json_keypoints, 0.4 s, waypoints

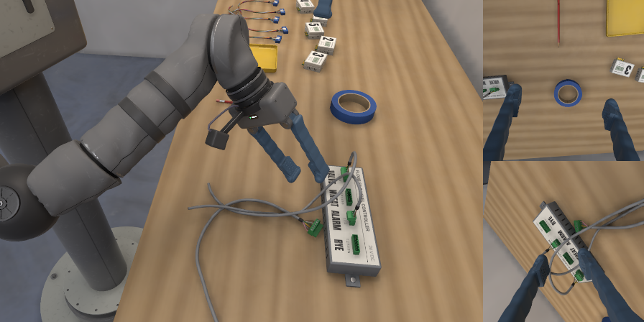R 646 103 986, 60 10 -80, -80 11 -59, 46. L 533 431 1138, 0 0 -100, -18 98 0, 124. Camera 759 -313 1443, -34 60 -72, 86 51 1
{"right": {"points": [573.9, 91.1, 1081.7, 671.9, 99.5, 1005.5, 619.2, 106.7, 966.9]}, "left": {"points": [532.6, 430.9, 1258.0, 519.4, 501.9, 1138.1, 546.0, 360.4, 1137.8]}}

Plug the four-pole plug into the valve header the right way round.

{"right": {"points": [610.5, 89.0, 1087.6, 682.5, 70.9, 987.8, 636.3, 113.4, 968.3]}, "left": {"points": [532.5, 431.1, 1257.9, 519.3, 502.1, 1138.0, 546.0, 360.5, 1137.9]}}
